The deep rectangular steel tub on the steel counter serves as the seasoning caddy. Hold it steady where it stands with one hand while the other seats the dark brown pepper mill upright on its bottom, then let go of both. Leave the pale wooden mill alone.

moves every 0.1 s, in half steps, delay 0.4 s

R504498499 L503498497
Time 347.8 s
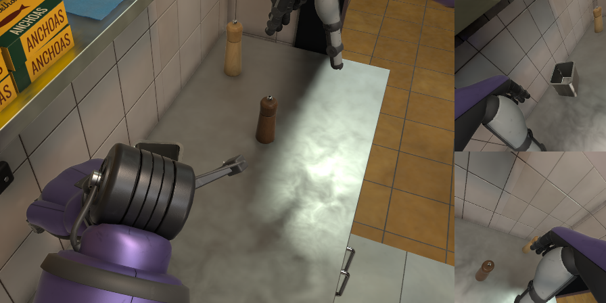C545 R551661502500600500431500572168t526482716i537682718m507683719r478684713l451681680e686641487 L459667358500600500569500428168t526519716i537317718m507317719r478316713l451319680e467652227

hold
Ri501500500m501500500r500482502l500496502
Ri503500500m502500500r501428488l503461511
Ri504500500m503500500r503397448l510407492 L502498499
Rm503500500r504414407l513395443
Rr503461420l509434421
Rr502493458l502482438
Rl500501477
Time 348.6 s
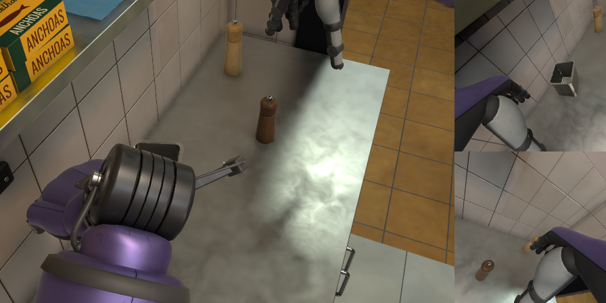C545 R551661502500600500431500572168t526482716i540682718m509683719r479609697l455633691e686641487 L459667358500600500569500428168t526519716i537317718m507317719r478316713l451319680e467652227

Rt500501500i501498501m500499500r500501497l501502490 Lt500499500i500501500m500501500r500501500l500501500
R500502494t500509502i501488501m500491500r500501498 L508504499506496498500t500491501i500509501m500509500r500509500l500506504
R494504490499500503500t500514502i500485501m500488500 L518516502516490492500t500488501i500514501m500512500r500512500l500508504
R489508483497500503500t500514501i500489500m500488500l500500499 L525526503524486489500t500484501i500514500m500512500r500512500
R486512480495502504500i500490499m500488500 L524530506527482487500t500489500i500510500m500512500r500512500
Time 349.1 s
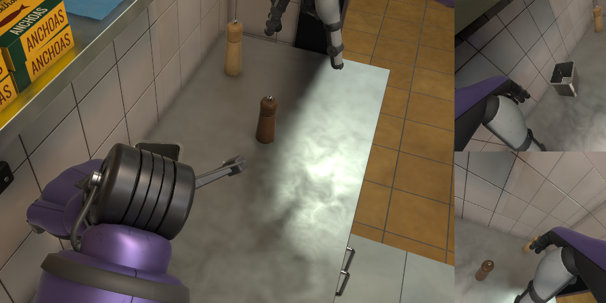C545 R551661502500600500431500572168t526481716i541682718m511683719r483570617l463567608e686641487 L459667358500600500569500428168t526518716i537318718m507317719r478316713l451320680e467652227

R481516477496502506500i500489500m500488500 L519528510529482487500m500505500r500505500l500501501
R478520476495502508500i500489500m500488500 L518528514528482485500m500505500r500505500l500502501
R477522473493500509500t500503498i500488500m500488500 L517530517528482483500l500507503
R477524473493500509500t500510500i500488500m500488500 L512530519528482485500
R480524476491502510500t500512500i500488500m500488500 L509528522527484486500m500501500l500504502
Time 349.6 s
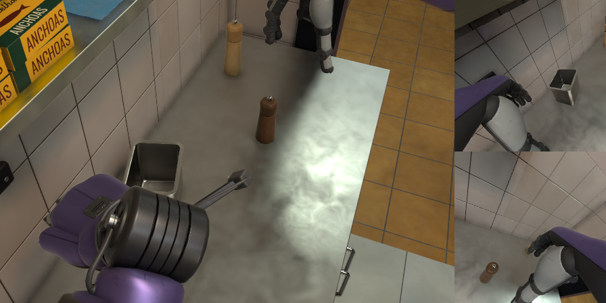C545 R547664498497600497432500573137t526499720i541660719m511664719r483570615l463568605e684643487 L464673362506598521579508439137t527499717i537337719m507335719r478334713l451327684e468660216

R483524477489502511500t500511500i500488500m500488500 L510528526527484486500l501503501
R487524482489502511500t500511500i500488500m500488500 L507530529528482485500l500501501
R487526482491502510500t500511500i500488500m500488500 L504532533528482485500e500528500
R485522482491502510500t500511500i500489500m500488500 L499532537527482486500l500499500
R483520479493502509500t500511500i500495500m500490500 L498530539527482487500
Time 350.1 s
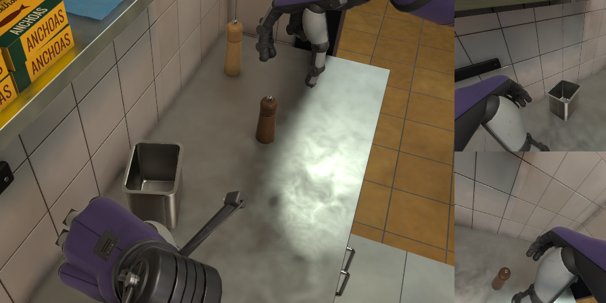C545 R540670492489599490433500574107t526510718i541641720m511644719r483570615l463568605e684649489 L468681370513588546589510455136t527499717i537337719m507337719r478336713l451335688e470668207

R486518480494502507500t500511500i500496500m500495500 L497534542527482487500
R487514482494500507500t500511500m500497500 L494534545529482487500
R488510485495500504500t500511500 L491532549529482487500
R491508486497502503500t500507499i500495499m500495499r500500498l501500498 L490532551527482487500
R491506488497500503500t500502500i500499500m501500500r499500500l501500500 L490528547524484489500
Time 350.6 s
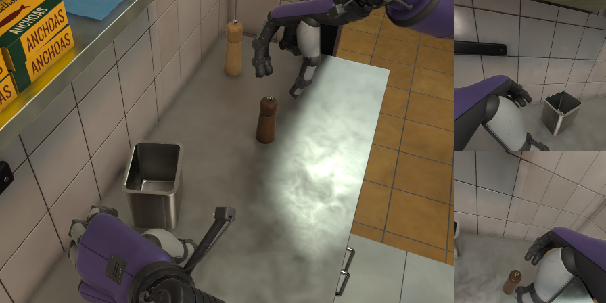C545 R535677487481597484434500575074t526527718i541628719m511627719r483570615l463568605e684656490 L467688382514571569596507474136t527499717i537337719m507337719r478336713l452335688e471676205

R494504490497500503500t500506499i500497499m500497499r500500499l501500499 L493520533518486491500
Rt500501500i500503500m500502500r500500501l500500501 L496510517510490494500
R502498495r500500501 L500502506
Rm500502501
hold
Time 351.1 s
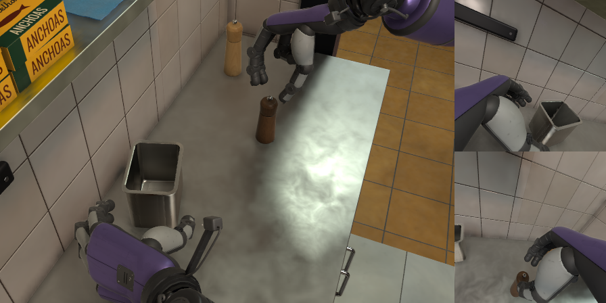C545 R532679484478596481434500575061t527537717i541624719m511625719r482570615l463568604e684658490 L464695394510553584599501487136t527499717i537337719m507337719r478336713l452335688e470684210

L501498497500500500500
hold
hold
R505496496
hold
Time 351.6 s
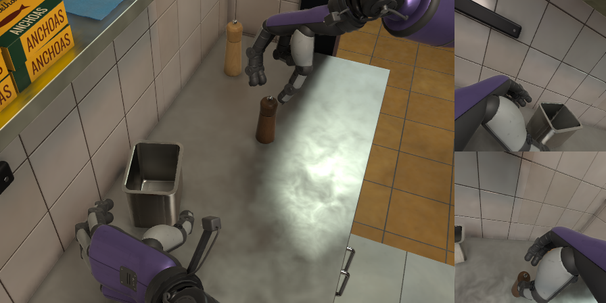C545 R532680483477595481435500576062t527538717i541626719m511626719r483570615l462568605e684659490 L464696396508550586600500490136t527499717i537337719m507337719r478336713l452335688e469687213

R503496497
hold
hold
R501512497 L503502518e490508540
R500526500 L504508539e486514563
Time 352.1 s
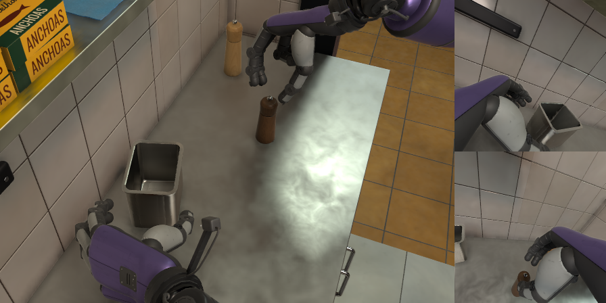C545 R532680483477595481435500576062t527538717i541626719m511626719r483570615l462568605e684659490 L464695396508550586600500490136t527499717i537337719m507337719r478336713l452335688e469687212

R499538503 L506514554e484522577
R499538503 L506514554e486524576
R501534497 L507512547
R502530495 L506510543
R503524497 L505510535
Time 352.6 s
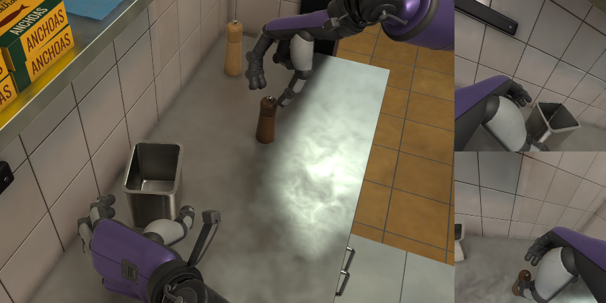C545 R532685484477596481435500576062t527538717i541626719m511626719r483570615l462568605e684661491 L464698403509550586600500490136t527499717i537337719m507337719r478336713l452335688e467688220

R504518499 L504508526
R504508499 L502502512
hold
hold
hold
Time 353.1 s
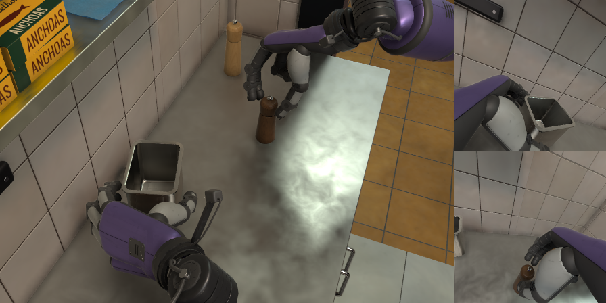C545 R532693484477595481435500576062t527538717i541626719m511626719r483570616l462568605e686666492 L465701414509550586599500490136t527499717i537337719m507337719r478336713l452335688e466692232

hold
R501498497
L503496497
L505494496
hold
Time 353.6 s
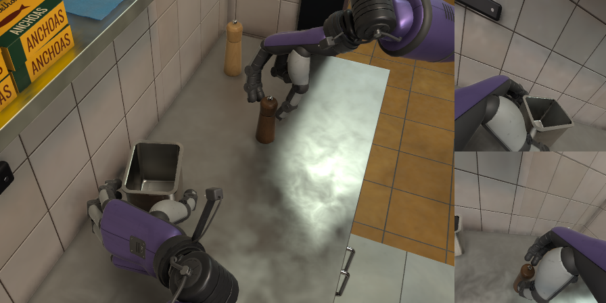C545 R532693484477595480435500576062t527538717i541626719m511626719r483570616l462568605e686666492 L465701415508550586600500490136t527499717i537337719m507337719r478336713l452335688e466692232

hold
L502498499
hold
Rt500508501i500493501m500491500 Lt500490500i500508500m500508500r500508500l500507503
Rt500511501i500490501m500488500 Lt500486500i500512500m500512500r500512500l500511503
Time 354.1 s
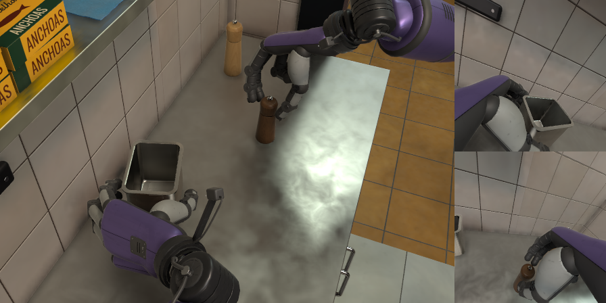C545 R532693484477595480435500576062t527538717i541626719m511626719r483570616l462568605e686666492 L465701414508550586600500490136t527499717i537337719m507337719r478336713l452335688e466692232

Rt500512500i500489500m500487500 Lt499486500i500512500m500512500r500512500l500510503
Rt500501499i500497499m500499499 Lt499488500i500512500m500512500r500512500l500511501
Rt500501499i500500499m500501499r500500499l501500498 Lt499500500i500501500m500501500r500506500l500504500
Rt500506498i500499499m500499498r500500495l501501495 Lt500496500i500502500m500501500r500505500l500504500
Rt501517497i499492499m500492498r500500495 Lt501491500i500503500m500500499
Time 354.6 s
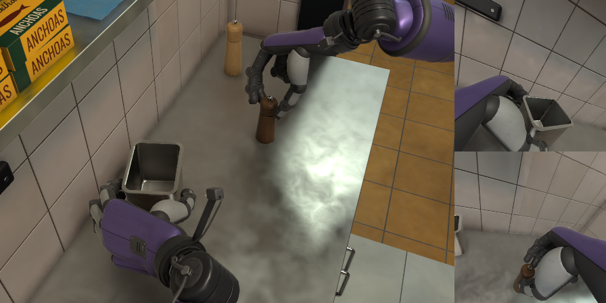C545 R532693484477595480435500576042t527548718i541617720m511615720r483570616l462568605e686666492 L465701414508550586600500490112t527487717i537348719m507348719r478347713l452345691e466692232

Rt501516497i499492499m500492498r500500495l501501496 Lt501482500i500510500m500506500r500503500l500503500
Ri499493499m500492498r500501495l501501496 Lm500505500
Rt501514497i499492499m500492498r500501495l501501496 Lt501484499i500510500m500506500r500503500l500503500
R501484497r500501495l501501496 Li500511499
R500462496i499493498r500501495l500501496
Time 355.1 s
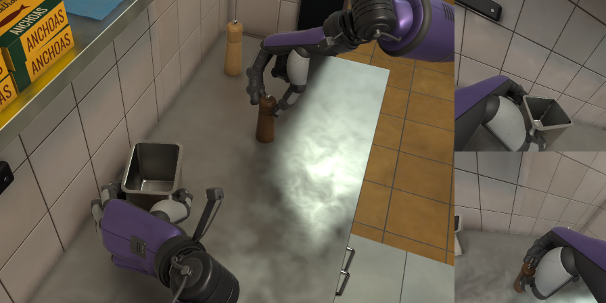C545 R532693484477595480435500576036t527552717i541614719m511614718r483570610l463569600e686666492 L465701414508550586600500490101t526480718i537353720m507353719r478354713l452352691e466692232

R496434491500502500500r500501495l500501496 Lt500483498
R490410485500506500500r499501495l500501496 Li500509500r500503500
R480398476502508499500
R473400468502508499500r499502497l500502497
R463412459502510499500
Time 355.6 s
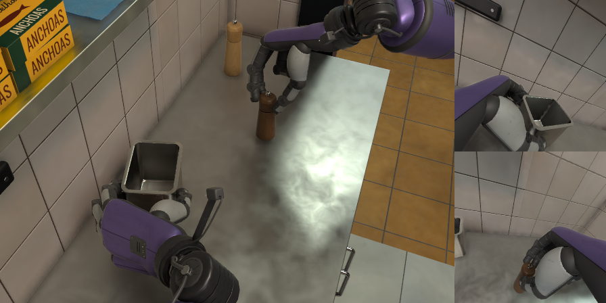C545 R531687483477595480435500576036t527552717i541613719m511613719r483571602l462571593e684662491 L465701415508550586600500490099t527480718i537354719m507354719r478355713l452355691e466692232

R452426448503510501500
R441442437503510501500r500503499
R435460431503512501500
R429470427503512501500
R428478425503510503500
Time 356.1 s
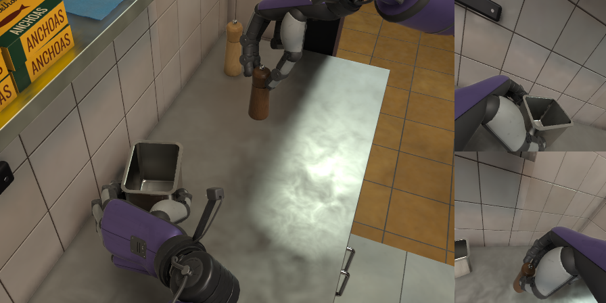C545 R522663475476595481442501581036t527552717i541613719m511613719r482573598l461574589e670646483 L465701415508550586600500490099t526480717i537354720m507354719r478355713l452355691e466692232

R428482425503508503500e407492437
R431484426503508503500
R435486431503508503500
R442488439501506504500
R456490453502504506500
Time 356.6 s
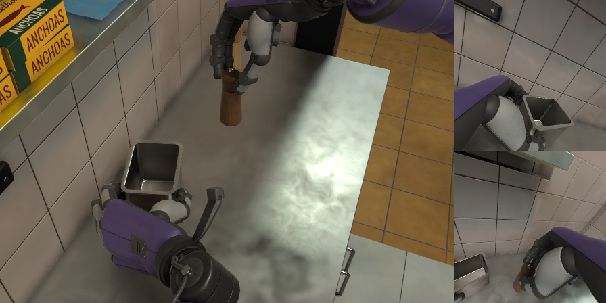C545 R505656458476596484449502586036t527552717i541613719m511613719r483575598l461574589e652637471 L465701414508550586600500491099t526480717i537354720m507354719r478355713l452355691e466692232

R471494468502504506500
R486496480
hold
hold
hold
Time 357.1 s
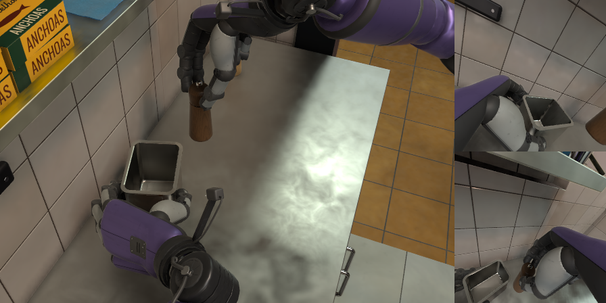C545 R489653443475596486454501589036t527552717i541613719m511613719r483575598l461574589e633630453 L465701414508550586600500490099t526480717i537354720m507354719r478355713l452355691e466692232

R502498499
R498498494
R484498480
R466498462
R446500444e448482430
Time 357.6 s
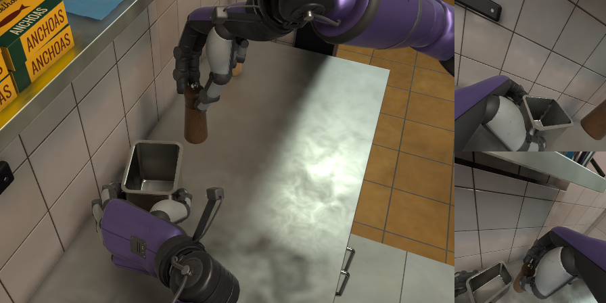C545 R488653442473595487455500589036t527552717i541613719m511613719r483575598l461574589e633631453 L465701415508550586600500490099t526480717i537354720m507354719r478355713l452355691e466692232

R433502431e449458410
R430506430e451452401
R439514436e454468408
R458538456e465502449
R479562478
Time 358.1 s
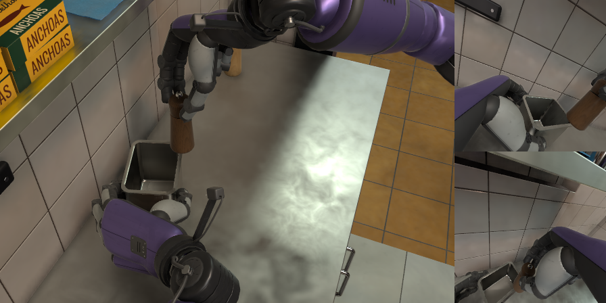C545 R479654434475596485454502589036t527552717i541613719m511613719r483575598l461574589e627628446 L465701415508550586600500490099t526480717i537354720m507354719r478355713l452355691e466692232

R495578493
R502582499
R503582497
R503578497
R503568497
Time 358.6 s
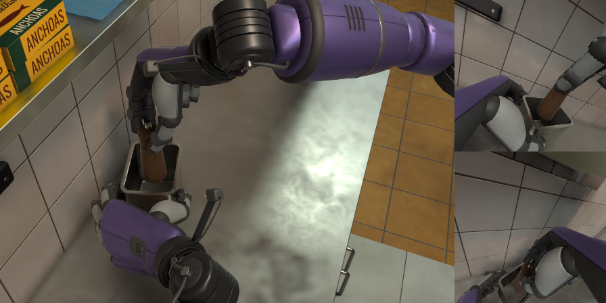C545 R466667422474596487455500589036t527552717i541613719m511613719r483575598l461574589e620622431 L465701414508550586600500490099t526480717i537354720m507354719r478355713l452355691e466692232

R504552499e479558508
R504534499e480552503
R504524499
R503516497499500498500
R503512497
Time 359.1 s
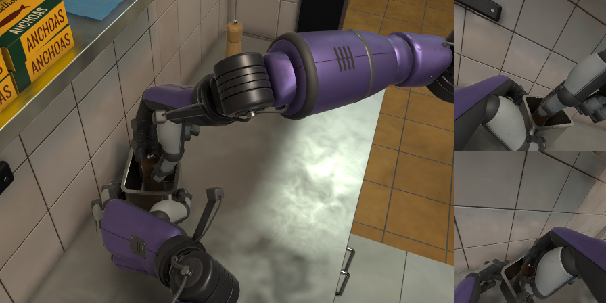C545 R466687422473595487455499589036t527552717i541613719m511613719r483575598l461574589e620632438 L465701414508550586600500490099t526480717i537354720m507354719r478355713l452355691e466692232

R503506497
R504502499
hold
hold
Rt501511497i500495499m499494498
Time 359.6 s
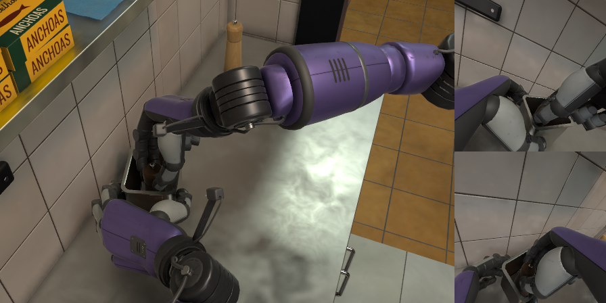C545 R466692422473595486455500589035t527552717i541613719m511613719r483575598l461574589e619635439 L465701414508550586600500490099t526480717i537354720m507354719r478355713l452355691e466692232

Rt500504499i500498499m500498499
Rt500499500i500501500m500501500l500500501
Rt500498500i500502500m500502500l500500501
Rt500497500i500504500m500504500l501500500
Rt500496500i500505500m500505500l501500500
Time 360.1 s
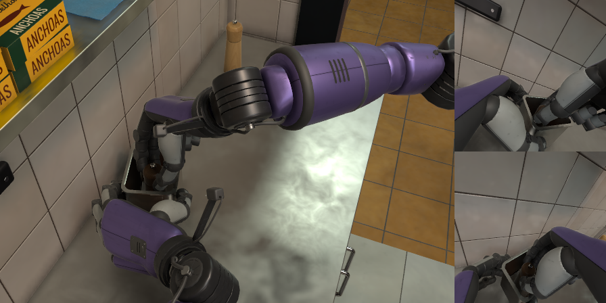C545 R467692422473595486455500589036t527551717i542613719m511613719r483575598l461574589e619635439 L465701415508550586600500490099t526480717i537354720m507354719r478355713l452355691e466692232

Rt500495500m500505500r500496505l501497506
Rm500506501r500497506l500498506
R502496499r500497512l502495508
R502482499m500505501r500500508l502498508
R503466501r500499504l501500505
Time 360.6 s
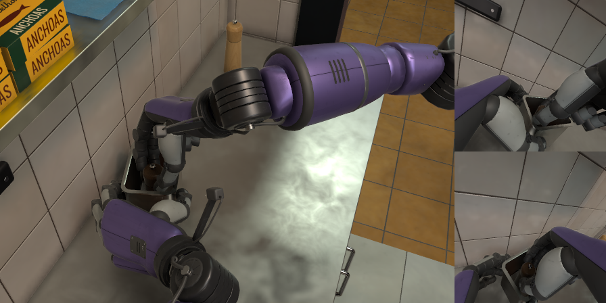C545 R466692422474595486455500589046t526546717i542619719m511617718r483574599l461573590e619635439 L465701415508550586600500490099t526480717i537354720m507354719r478355713l452355691e466692232

R504448499r500500504l500501505
R506438498m500499500l500500503
R511426500m500498500r500500504
R522422507r500499503l501499501
R545432517l501499501
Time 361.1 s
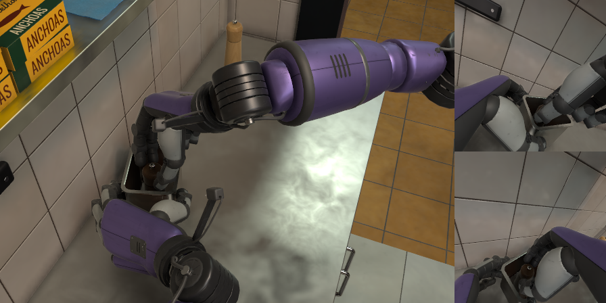C545 R466686422474595486455500589051t526544717i542619719m511623719r483571610l462570601e620632438 L465701415508550586600500490099t526480717i537354720m507354719r478355713l452355691e466692232

R565448529m500499500
R568464532
R558474527
R541484517
R527490509
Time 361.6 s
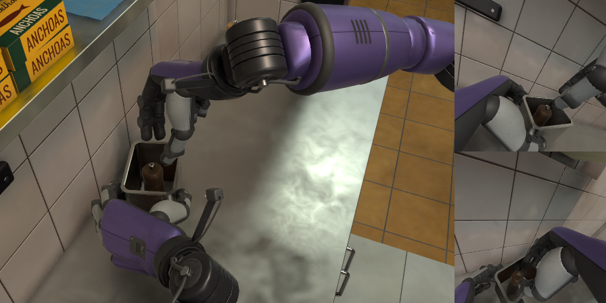C545 R475669426473595487455499589050t526544717i542620719m511621719r483570615l463568604e627623441 L465701414509550586600500490099t526480717i537354720m507354719r478355713l452355691e466692232

R517496504
hold
hold
R500498496
hold
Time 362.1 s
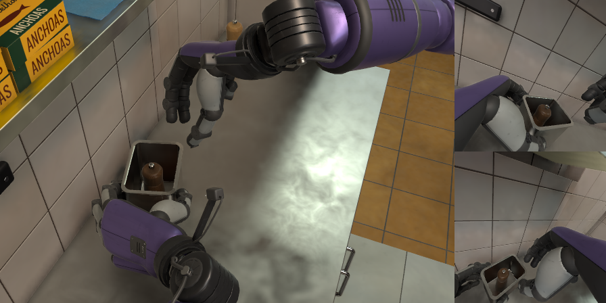C545 R485665431472595487455500589050t526544717i542620719m511620719r483570615l463568604e635621450 L465701415508550586600500490099t526480717i537354720m507354719r478355713l452355691e466692232

hold
Rt500491500i500510500m500509500 Lt500492500i500505500m500503500r500501500
Rt500483500i500518500m500517500 Lt501500500i500501500m500501500r500501500
Rt500484500m500516500 Lt500501500i500498500m500498500r500498500l500498500
Lt500502500i500497500m500497500r500497500l500497500
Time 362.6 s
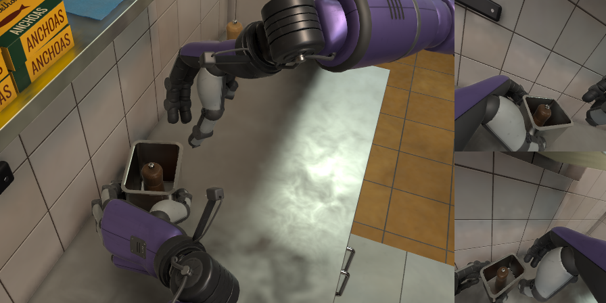C545 R485665431474595486455500589050t526544717i542620719m511620719r483570615l463568604e635621449 L465701414508550586600500490099t526480717i537354720m507354719r478355713l452355691e466692232

Lt500503500i500496500m500495500r500495500l500495500
Lt500509500i500492500m500492500r500492500l500490499
Lt500511500i500491500m500492500r500490500l500488498
Li500494500
hold
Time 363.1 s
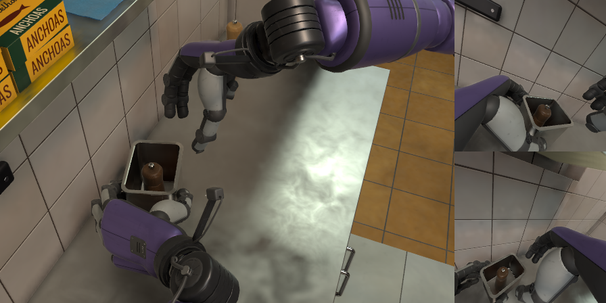C545 R485665431474595486455500589085t526526717i542637719m511638719r483570615l463568604e635621449 L465701414508550586600500490106t526483717i537351720m507351719r478352713l452351691e466692232

Lt500501500
L502494489
L500488468
L500478444
L500470427e507478446
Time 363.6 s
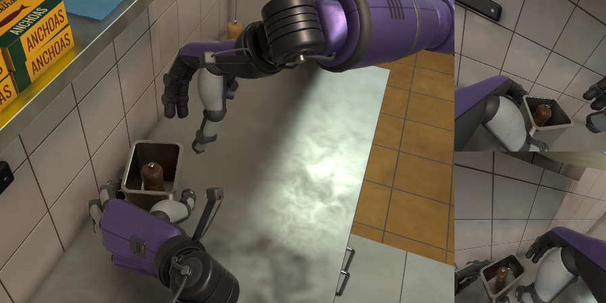C545 R485665431474595486455500589085t526526717i542637719m511638719r483570615l463568604e635621449 L465701414508550586600500490124t526494718i537343720m507343719r478342713l452339689e466692232

L500464421
L497460420
L497460424
L498462434
L500468449
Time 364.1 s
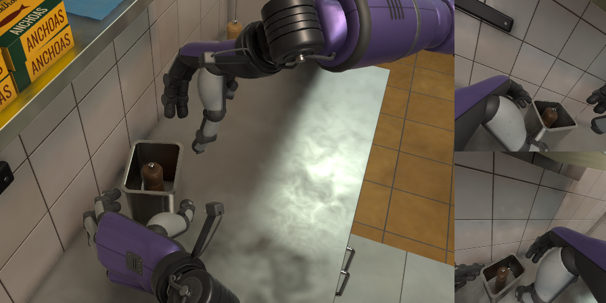C545 R485665431474596486455500589085t526526717i542637719m511638719r483570615l463568604e635621449 L464695400508550587600500491124t526494717i537343720m507343719r478342713l452339689e468687218

L500478466
L500486478
hold
hold
hold
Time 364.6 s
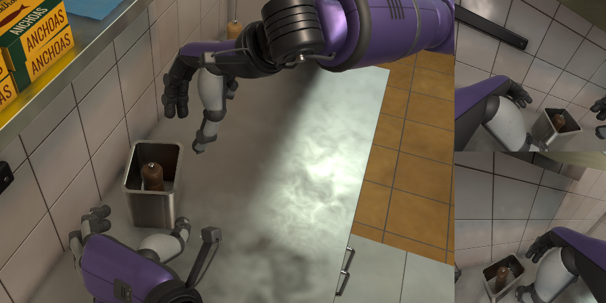C545 R485665431474596486455500589085t526526717i542637719m511638719r483570615l463568604e635621449 L464687385508550586600500491124t526494718i537343720m507343719r478342713l452339689e473682201

hold
hold
hold
hold
hold
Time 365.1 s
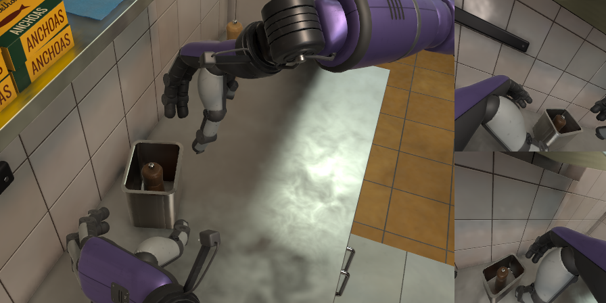C545 R485665431474595486455500589085t526526717i542637719m511638719r483570615l463568604e635621449 L464687384508550586600500490124t526494718i537343720m507343719r478342713l452339689e473681200

hold
hold
hold
hold
hold
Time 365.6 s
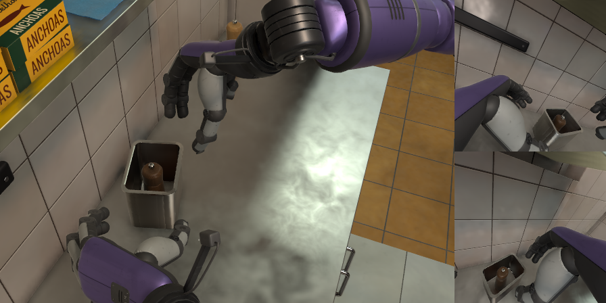C545 R485665431474595486455500589085t526526717i542637719m511638719r483570615l463568604e635621449 L463687384508550586600500490124t526494718i537343720m507343719r478342713l452339689e473681200

hold
hold
hold
hold
hold
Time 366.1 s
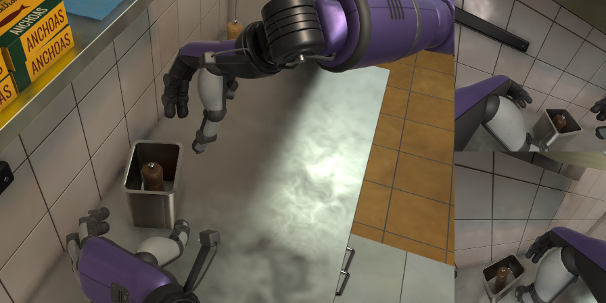C545 R485665431474595486455500589085t526526717i542637719m511638719r483570615l463568604e635621449 L463687384508550586600500490124t526494718i537343720m507343719r478342713l452339689e473681200

hold
hold
hold
hold
hold
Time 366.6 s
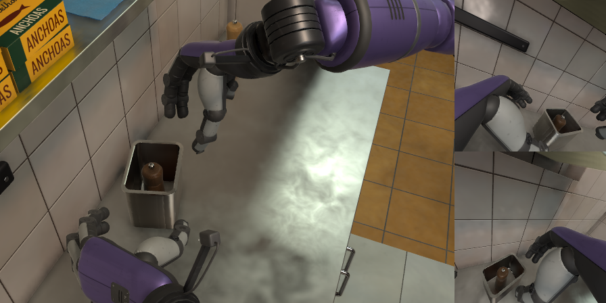C545 R485665431474595486455500589085t526526717i542637719m511638719r483570615l463568604e635621449 L464687384508550586600500490124t526494718i537343720m507343719r478342713l452339689e473681200

done
